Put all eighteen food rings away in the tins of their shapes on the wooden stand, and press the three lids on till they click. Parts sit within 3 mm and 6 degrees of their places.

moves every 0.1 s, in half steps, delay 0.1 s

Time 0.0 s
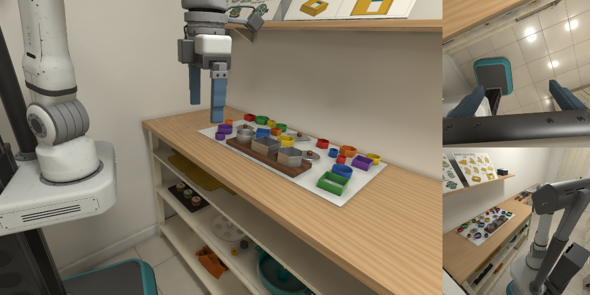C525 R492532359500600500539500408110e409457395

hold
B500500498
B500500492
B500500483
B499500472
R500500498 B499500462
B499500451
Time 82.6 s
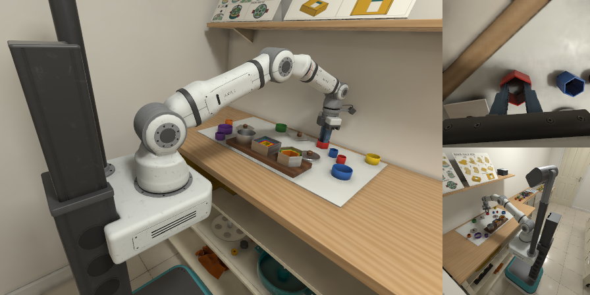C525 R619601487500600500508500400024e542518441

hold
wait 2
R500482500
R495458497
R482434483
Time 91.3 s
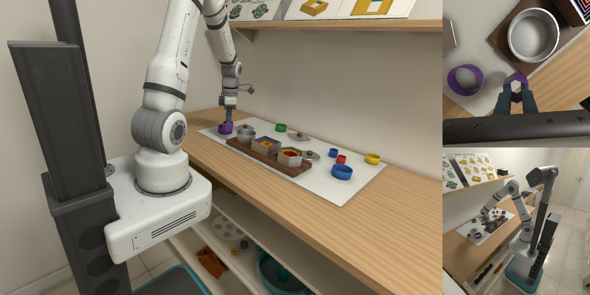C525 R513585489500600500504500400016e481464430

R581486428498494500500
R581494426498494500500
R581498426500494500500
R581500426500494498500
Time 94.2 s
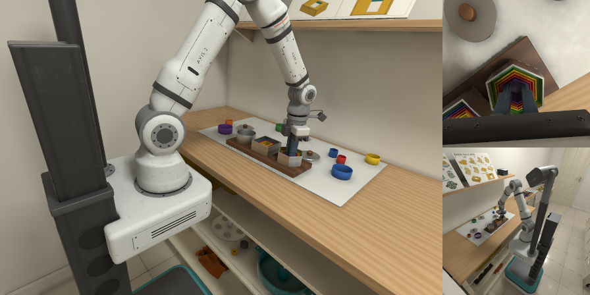C525 R567596440500600500518500402016e510470414

hold
hold
hold
R500496500500500500487
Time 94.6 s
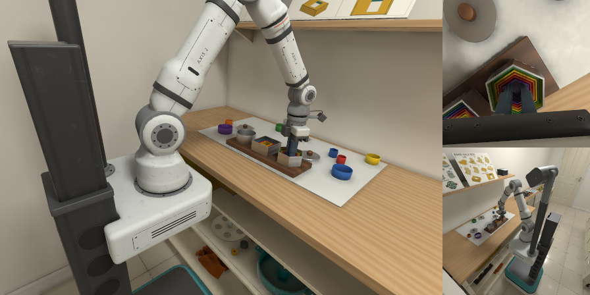C525 R567597440500600500518500402013e510470415

R500480500
R504462501
R522452508
R545456519500500500540
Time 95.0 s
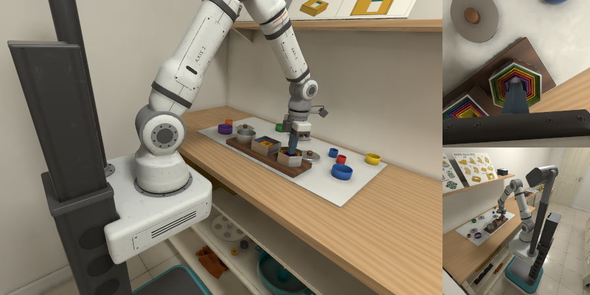C525 R568591440500600500518500402000e508468414

R570470533500502502540
R588482541500502500540
R597490543500502500540
R597496545500504500533
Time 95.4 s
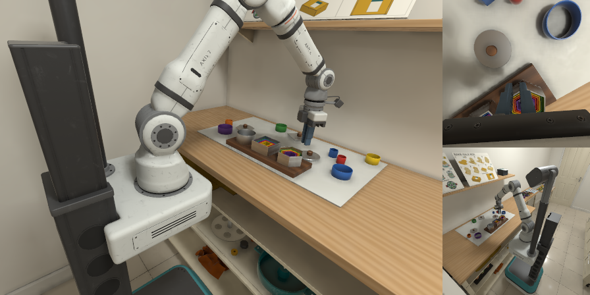C525 R584585448500600500517500401015e513472416

R597502543
R597506543500504498500
R595512544
R590520543502502500500
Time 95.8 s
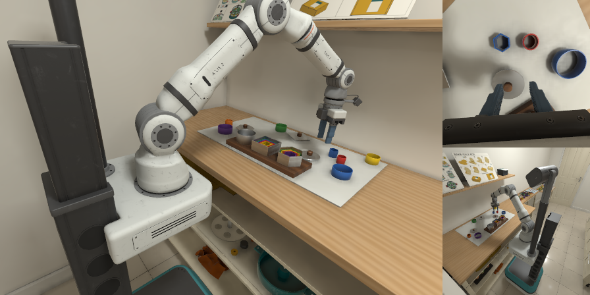C525 R603585456499600499514500401044e528485422

R574530534502502500500
R554538524
R527536513500502498500
R509528504
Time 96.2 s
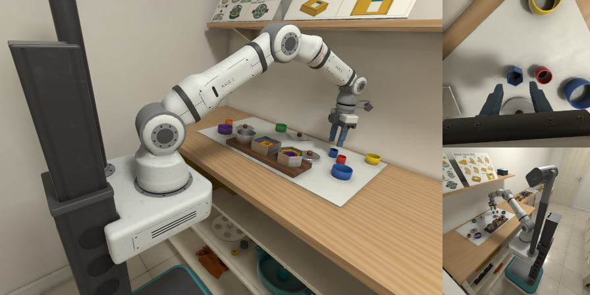C525 R620592464499600500513500401044e540502428

R502514500
hold
hold
hold
R498508500
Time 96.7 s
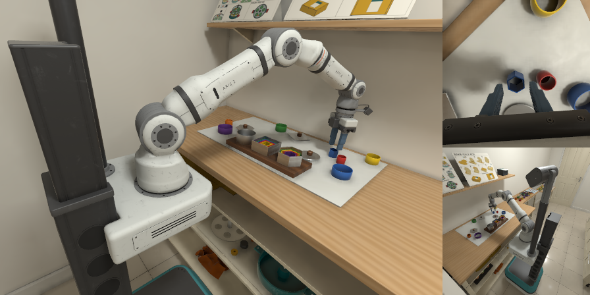C525 R620595464500600500512500401044e541505429

R498516500500498500500
R498518500
R500514500
hold
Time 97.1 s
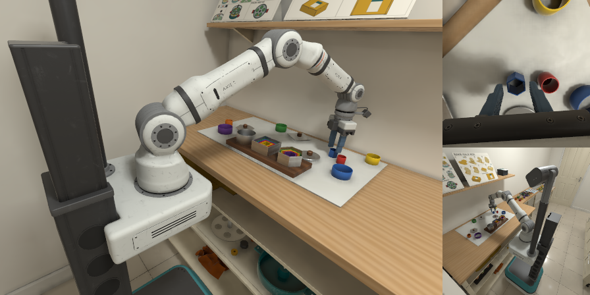C525 R620598464500600500513500401044e542506429

hold
R498498500502500500482
hold
hold
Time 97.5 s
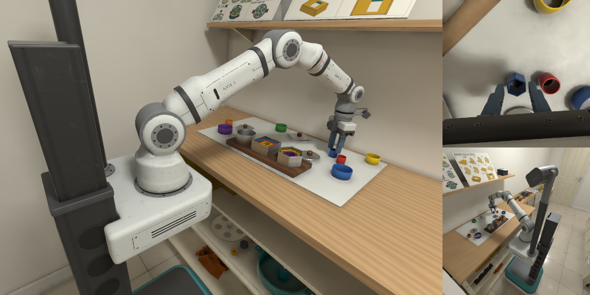C525 R620599464500600500513500401041e542506429

hold
hold
hold
R500480500
R498456498
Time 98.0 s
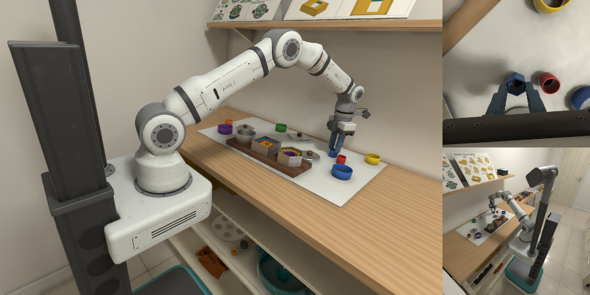C525 R620598464500600500513500401031e542506429

R480432490
R459422480
R437432470498498500500
R419454464
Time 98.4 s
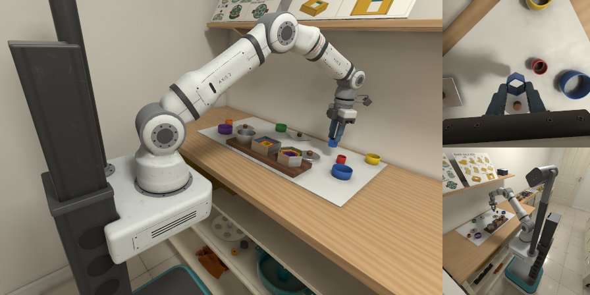C525 R614584461500600500513500401031e536496426

R408474460500498500500
R405484456500496500500
R403492455
R405498456
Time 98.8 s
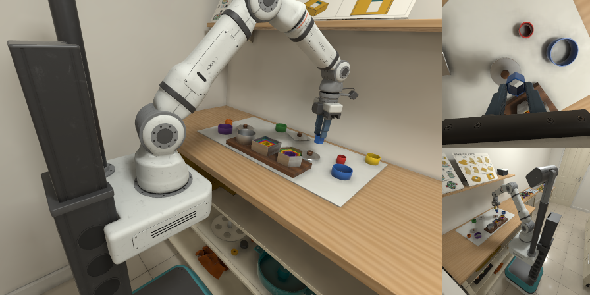C525 R594579452501600500515500401031e521479420

R405500456500498502500
R410500457
R421502465
R437506472498498500500
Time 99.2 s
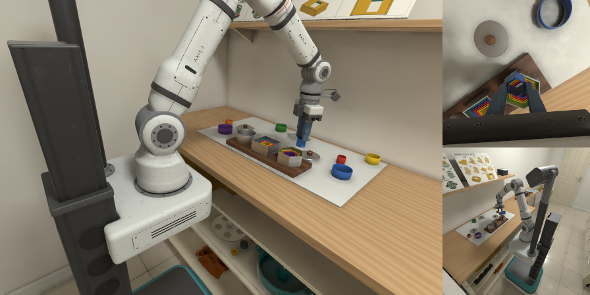C525 R574579443500600501516500401031e506468413

R462512483
R484516493
R498512498
hold
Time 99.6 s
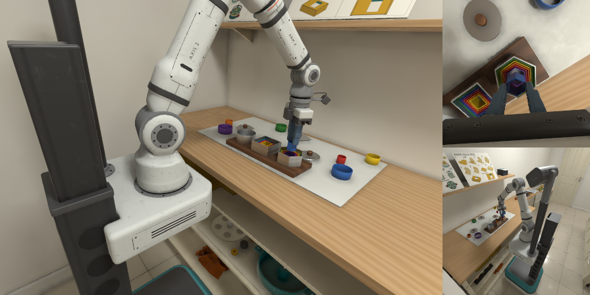C525 R567582440500600500517500401031e501465411

hold
hold
R500508500
R498518500
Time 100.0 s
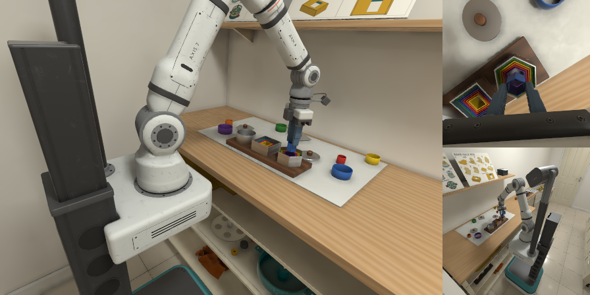C525 R567582440500600500517500401031e501465411

R498526500
R500528500
R500530500
R500532500
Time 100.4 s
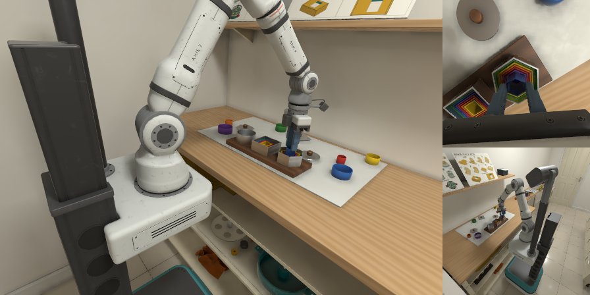C525 R567588440500600500517500401031e504466412

R500526498
R500514500
R498506500
hold
